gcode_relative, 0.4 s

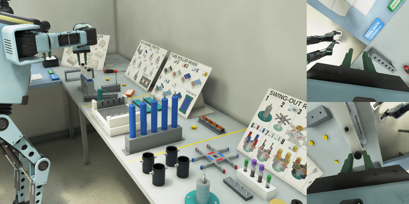R 511 -15 975, 0 -1 -100, -87 49 -1, 29. L 418 267 993, -1 1 -100, 100 1 -1, 30. Base. Camera -666 -1689 1508, 69 61 -38, 66 -75 0

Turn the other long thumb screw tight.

T1 G91 G1 X-0.5 Y0.0 Z-0.3 A0.3 B0.0 C48.8 S29.4
